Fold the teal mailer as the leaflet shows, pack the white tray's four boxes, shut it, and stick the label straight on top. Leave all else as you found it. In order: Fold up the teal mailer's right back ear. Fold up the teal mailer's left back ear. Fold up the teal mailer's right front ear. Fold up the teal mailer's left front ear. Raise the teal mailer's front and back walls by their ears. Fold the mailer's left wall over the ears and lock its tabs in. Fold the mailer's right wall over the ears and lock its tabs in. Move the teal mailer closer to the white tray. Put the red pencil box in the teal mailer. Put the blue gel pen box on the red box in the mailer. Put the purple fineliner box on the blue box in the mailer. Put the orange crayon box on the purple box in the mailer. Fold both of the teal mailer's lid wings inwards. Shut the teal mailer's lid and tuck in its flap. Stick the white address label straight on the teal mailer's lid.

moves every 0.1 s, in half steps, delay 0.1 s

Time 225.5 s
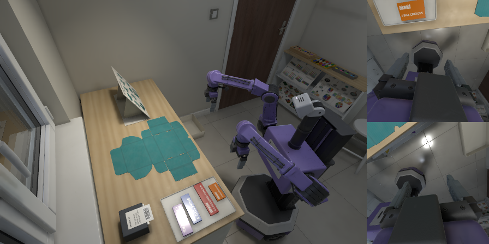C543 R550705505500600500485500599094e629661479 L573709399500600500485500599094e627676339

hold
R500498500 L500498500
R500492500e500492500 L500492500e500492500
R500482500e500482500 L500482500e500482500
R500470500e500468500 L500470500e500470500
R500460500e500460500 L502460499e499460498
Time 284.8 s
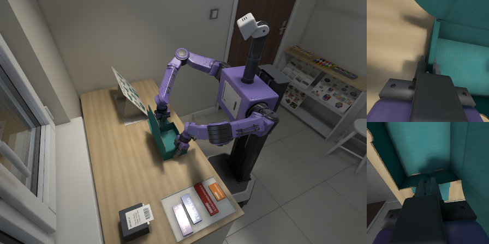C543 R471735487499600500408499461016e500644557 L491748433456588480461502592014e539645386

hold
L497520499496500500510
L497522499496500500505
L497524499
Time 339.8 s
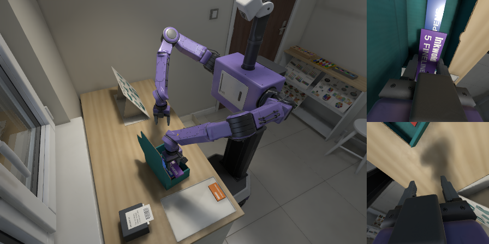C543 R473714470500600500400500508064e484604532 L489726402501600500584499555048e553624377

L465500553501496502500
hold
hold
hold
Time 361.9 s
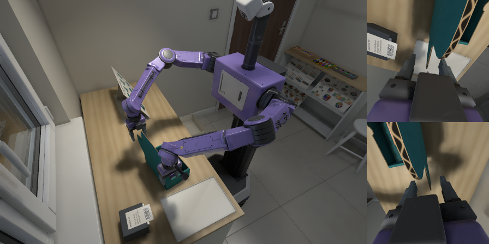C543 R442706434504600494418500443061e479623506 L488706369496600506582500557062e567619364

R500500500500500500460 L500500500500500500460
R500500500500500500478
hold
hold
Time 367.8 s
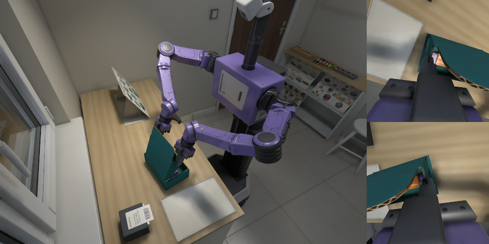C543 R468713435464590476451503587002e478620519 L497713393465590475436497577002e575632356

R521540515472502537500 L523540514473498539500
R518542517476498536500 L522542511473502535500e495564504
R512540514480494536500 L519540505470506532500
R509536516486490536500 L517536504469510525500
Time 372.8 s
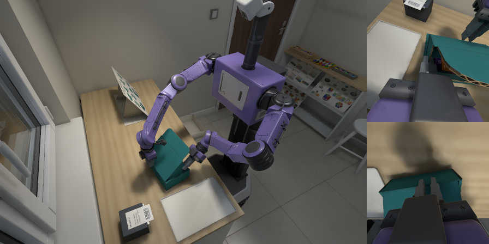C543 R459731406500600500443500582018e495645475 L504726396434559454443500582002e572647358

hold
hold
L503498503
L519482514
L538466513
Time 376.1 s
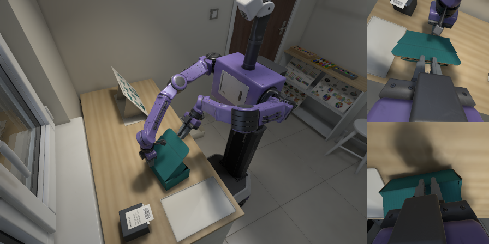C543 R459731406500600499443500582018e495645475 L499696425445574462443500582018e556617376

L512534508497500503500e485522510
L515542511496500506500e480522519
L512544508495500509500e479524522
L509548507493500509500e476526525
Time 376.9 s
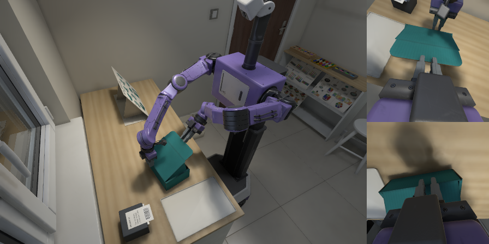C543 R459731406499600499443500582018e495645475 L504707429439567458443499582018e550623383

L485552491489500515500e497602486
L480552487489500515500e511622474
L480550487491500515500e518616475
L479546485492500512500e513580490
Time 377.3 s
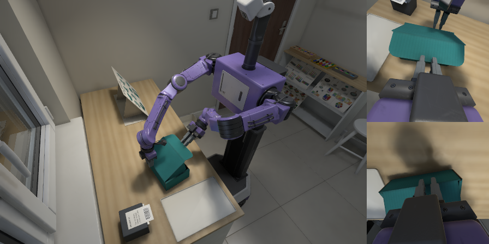C543 R459731406499600499443500582018e495645475 L504715429434560454443500582018e548638383

L479544485493500509500e510558498
L475540480e511542496
L472534479501500497500e514530488
L469528476510500487500e515506479
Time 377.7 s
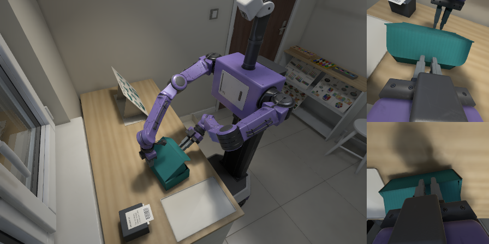C543 R459731406500600499443500582018e495645475 L501723427431554452443500582018e550650382

L471520477515500479500e514486475
L475514480518500475500e513476473
L479508485516500476500
L485504489511500485500
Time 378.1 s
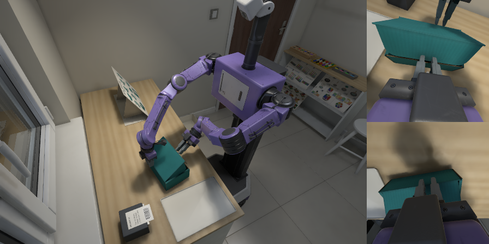C543 R459731407500600499443500582018e495645475 L497727424436563456443500582018e553650378

hold
hold
hold
R505502502
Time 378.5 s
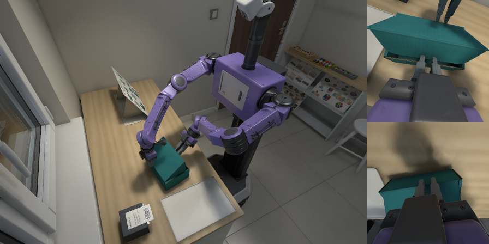C543 R459731407500600499443500582018e495645475 L495727423441569459443500582018e553648377

R509488505e483478518
R521476515e469456530 L493502494503500497500
R531466524 L493502494504500494500
R541462531 L493502494507500491500
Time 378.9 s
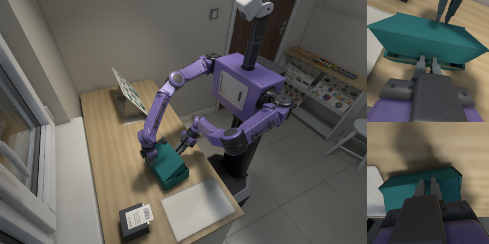C543 R461728408500600499443500582018e491639480 L495727422442571460443500582018e554647376

R543466532 L493504494507500491500
R533486523 L493508492
R519506516 L493512494
R512520508 L494510496
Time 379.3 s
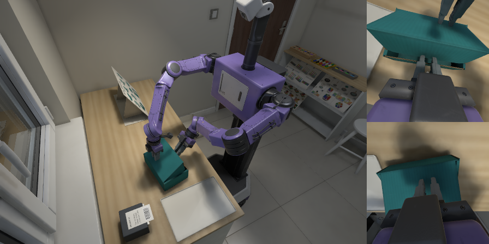C543 R467724412499600499443501582018e488630484 L494728421445574462443500582018e554647375

R509524507
R509528507 L503500503
R509530507 L515498511
R507532506 L531494522
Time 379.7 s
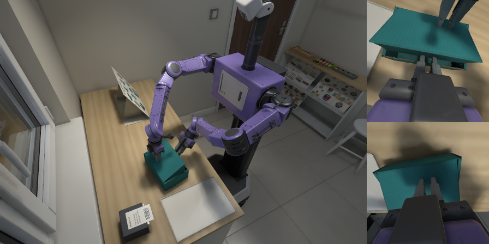C543 R468727413500600499443501582018e488631484 L494729422445575463443500583018e554647375

R507534506 L542490530
R504532505 L551486536e495504509
R501524504 L554486538e495506509
R501520502 L537490528
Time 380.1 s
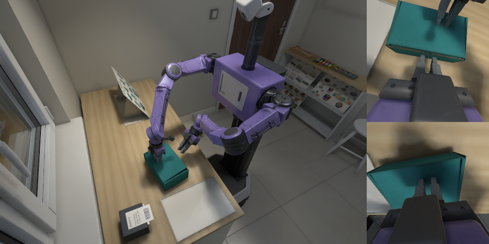C543 R469731414500600499443501582018e488633484 L503727428445574462443500582018e553647377

R501520502 L519496516
hold
hold
hold
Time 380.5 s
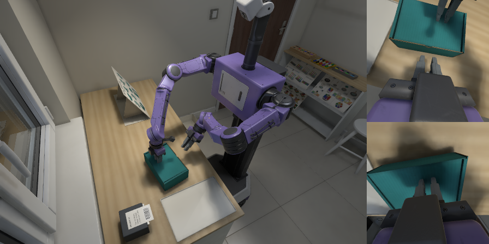C543 R469732414500600499443500582018e488634483 L506726430445574462443500582018e553648377

hold
hold
L497500499
hold
L497502497
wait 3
R501482502e496490506 L493498483491504499512
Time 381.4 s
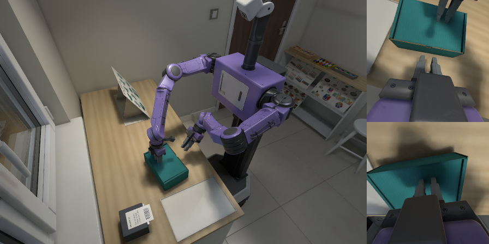C543 R469732414499600499443500582018e488634483 L505726429445574462443500582018e553648377

R501450504e490470519 L488498464482510499500
R502408514 L483496442473518498500
R503386529502502499500 L481494432466522496500
R507386538 L481492426462526498500
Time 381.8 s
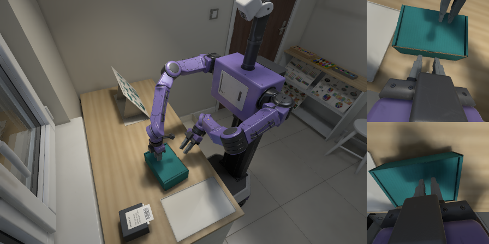C543 R470723415500600499443501582018e486625488 L503726423443571458449509586030e554644375

R507404538 L479492422462526496500
R504442526500502500500 L477494421462526498500e514478481
R501472513 L475494422462526496500
L478494423461524499500
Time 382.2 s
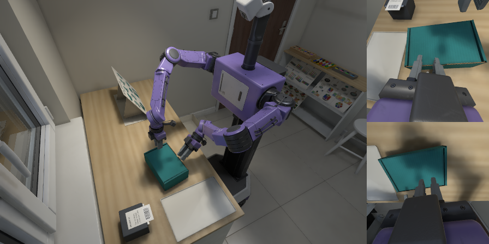C543 R471708421500600499444500583018e486614495 L499725410436561453463530588030e556640372

L478494423461524499500
L478494425462526498500
L476494425462526496500
L478492425462526496500
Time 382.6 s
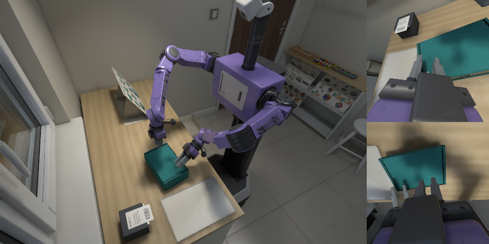C543 R471708421500600500444500583018e486614495 L495724398430551450475548584030e557636371

L478492425462524496500
L479492427462524498500
L477494427462526498500
L477494427462526496500
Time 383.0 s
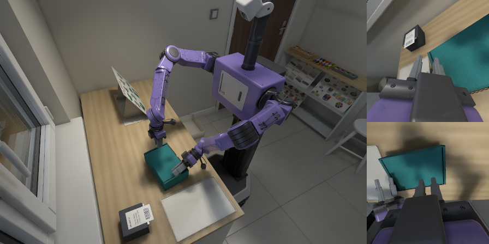C543 R471708421500600500444500583018e486614494 L490722383422539451490569572030e557631371

L477494427460526497500
L480494428462524496500
L480494428462526498500e479484528
L480494428462526498500e465484547
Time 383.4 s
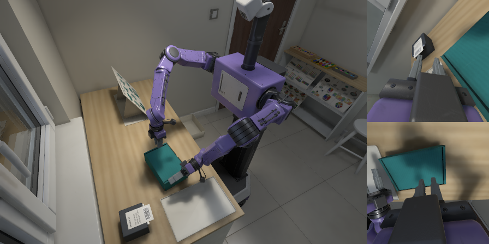C543 R471708421500600500444500583018e486614494 L487722372416531455500583556030e557629371

Re495506504 L478494429462526498500e457490558
L478496429462524496500e457504560
L477494427462524496500e456516567
L480494428462524496500e456532572
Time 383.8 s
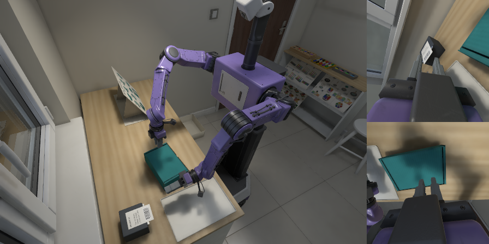C543 R471708421500600500444500583018e485615495 L483721360410522463508593536030e551627380

L480494430462524498500e463544564
L480494439467522498500e475548549
L484496450471518499500e484546530
L490498470482510499500e492530516
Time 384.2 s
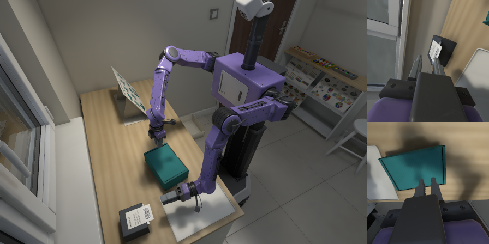C543 R471708421500600500444500583018e485615495 L478720346405515474513599510030e544636392

hold
hold
R501500502
hold
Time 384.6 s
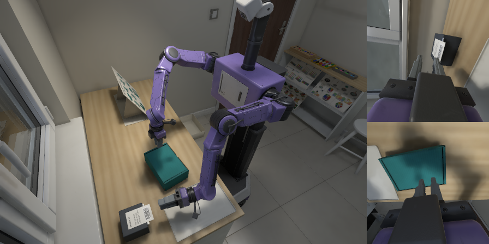C543 R471708421500600500444500583018e485615495 L477719344404514476514599503030e544637393

hold
hold
L503502501
L504500500
hold
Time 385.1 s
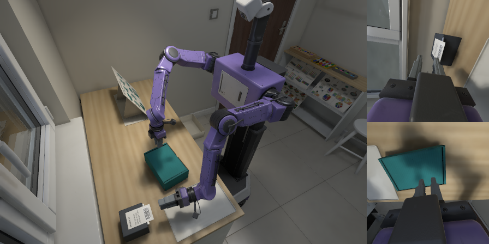C543 R471708421500600500444500583018e485615495 L477720344404514476514599504030e544637393

hold
L500500500
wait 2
L493522499500498500500
L484546498
L471566497500496500500
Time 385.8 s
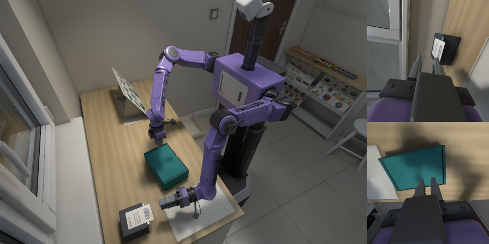C543 R471708421500600500444500583018e485615495 L477720344404514476514599504030e544638393

L463566493500496500500
L459548490
L459528489
L459510489
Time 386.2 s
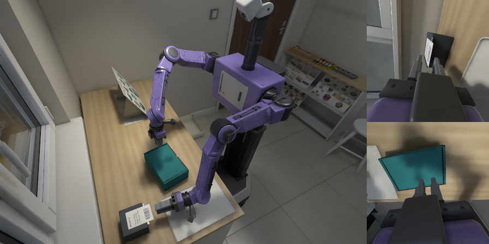C543 R471708421500600500444500583018e485615495 L471731343404514474513599504030e545650392

L461506490
L473504492
hold
hold
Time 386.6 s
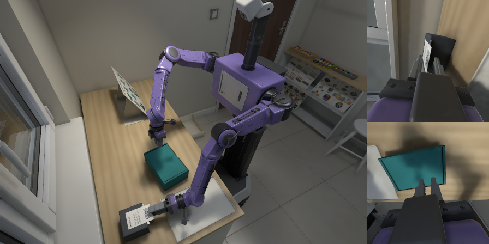C543 R471708421500600500444500583018e485615495 L465733341405514474513599504030e547656392

hold
hold
hold
L500498500
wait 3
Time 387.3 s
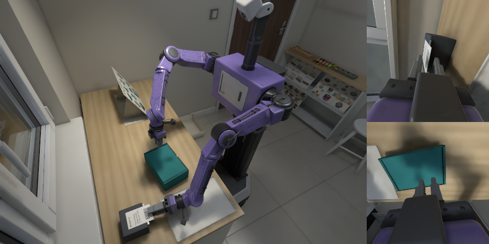C543 R471708421500600500444500583018e485615495 L464733341405514473513599504030e547656392

L500498500500500500470
hold
hold
hold
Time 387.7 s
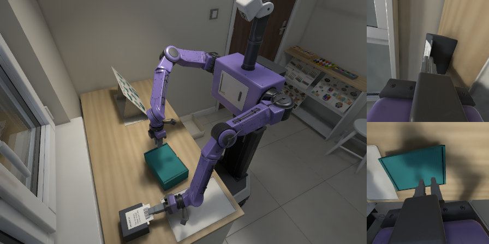C543 R471708421500600500444500583018e485615495 L464732341405513473513599504000e547655392

L500506500
hold
L500504500
L507492501
L515476505
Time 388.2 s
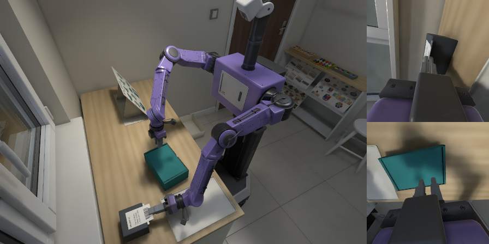C543 R471708421500600500444500583018e485615495 L464732341404513473512599504000e547656392

L522452506
L526432511
R503498501500500500500 L524420523
L525426540500498500500
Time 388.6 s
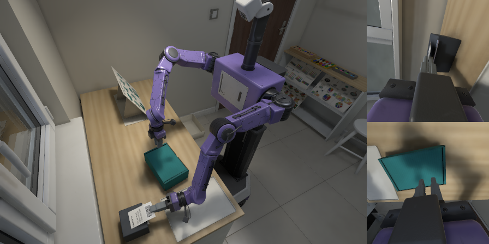C543 R471708421500600500444500583018e485615495 L467726341405514473513599504000e544647393

L524448570500494500500e490416528
L523472599500492500500e497428519
L522492623501492502500e503446503
L520500630501492502500e506460498
